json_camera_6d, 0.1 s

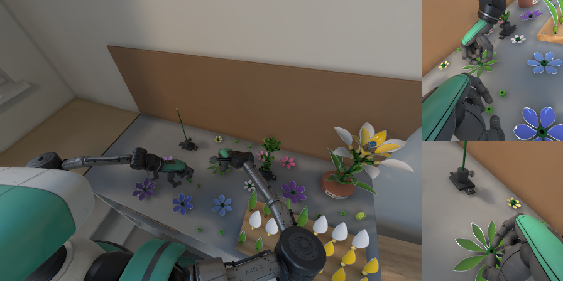R 43 118 887, -22 65 72, -15 -76 64, 4, tips 17 32 106, 18 59 108, 7 44 72, -10 40 65, -21 39 58. L -113 178 801, 26 80 54, -83 47 -30, 12, tips 17 -28 107, 18 -66 108, 6 -44 74, -10 -40 66, -22 -39 60. Base. Camera 761, -10 -64 -76
{"right": {"position": [0.043, 0.118, 0.887], "rotation": [-0.965, -0.034, -0.261, -0.146, -0.755, 0.639], "gripper": 0.004, "thumb": [0.017, 0.032, 0.106], "index": [0.018, 0.059, 0.108], "middle": [0.007, 0.044, 0.072], "ring": [-0.010, 0.040, 0.065], "little": [-0.021, 0.039, 0.058]}, "left": {"position": [-0.113, 0.178, 0.801], "rotation": [0.491, 0.371, -0.788, -0.831, 0.471, -0.296], "gripper": 0.012, "thumb": [0.017, -0.028, 0.107], "index": [0.018, -0.066, 0.108], "middle": [0.006, -0.044, 0.074], "ring": [-0.010, -0.040, 0.066], "little": [-0.022, -0.039, 0.060]}, "base": [0.000, 0.000, 0.000]}

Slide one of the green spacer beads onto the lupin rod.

{"right": {"position": [0.043, 0.118, 0.887], "rotation": [-0.965, -0.034, -0.261, -0.146, -0.755, 0.639], "gripper": 0.000, "thumb": [0.018, 0.036, 0.105], "index": [0.019, 0.056, 0.107], "middle": [0.007, 0.044, 0.069], "ring": [-0.010, 0.040, 0.062], "little": [-0.020, 0.040, 0.056]}, "left": {"position": [-0.113, 0.178, 0.801], "rotation": [0.491, 0.371, -0.788, -0.831, 0.471, -0.296], "gripper": 0.012, "thumb": [0.017, -0.028, 0.107], "index": [0.017, -0.066, 0.108], "middle": [0.006, -0.044, 0.074], "ring": [-0.010, -0.040, 0.066], "little": [-0.021, -0.040, 0.060]}, "base": [0.000, 0.000, 0.000]}
